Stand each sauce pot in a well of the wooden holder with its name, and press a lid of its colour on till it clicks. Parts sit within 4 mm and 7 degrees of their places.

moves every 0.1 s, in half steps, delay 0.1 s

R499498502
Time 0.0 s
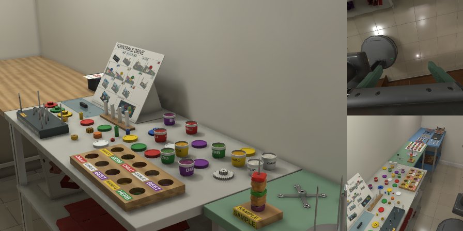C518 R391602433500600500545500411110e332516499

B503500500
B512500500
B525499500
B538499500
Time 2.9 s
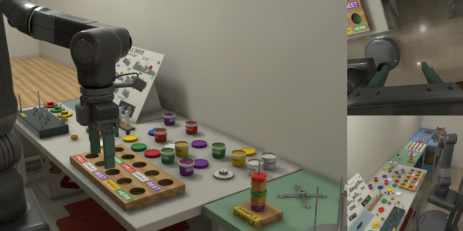C518 R462602482499600500546500411070e392515536

R545498605501500498500
R544500607
R544500607
R545500605501498498500
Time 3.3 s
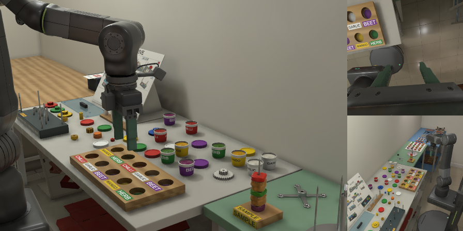C518 R472602505500600499546500411068e391515540

R545500605
R545500605
R545500605
R545502605
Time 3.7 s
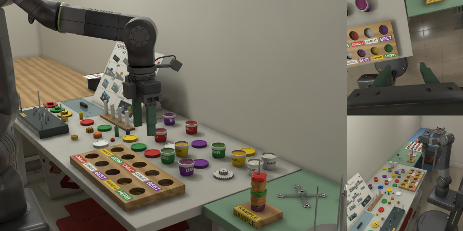C518 R482602527500600499547499412068e395515544

R545506605502498501500
R544512604
R545520602501498498500
R542528600
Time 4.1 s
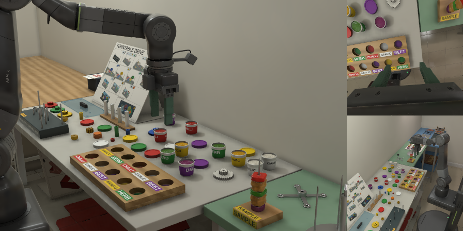C518 R491603550499600499548500412068e403517549

R540538596
R538554589
R536566582
R531580570501498498500
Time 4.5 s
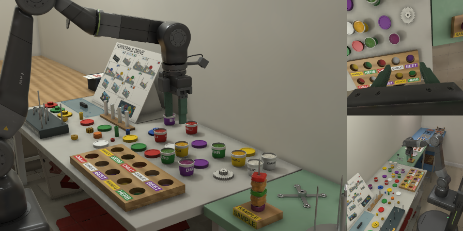C518 R500612570500600499548500412068e414522557

R524590556
R515598538
R510598526
R504582514
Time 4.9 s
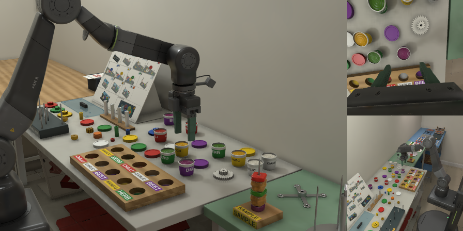C518 R506631583500600500549500413068e426528566

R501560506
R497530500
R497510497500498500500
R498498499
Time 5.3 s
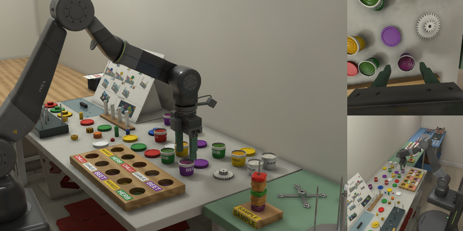C518 R507645585500600500549500413068e432533569

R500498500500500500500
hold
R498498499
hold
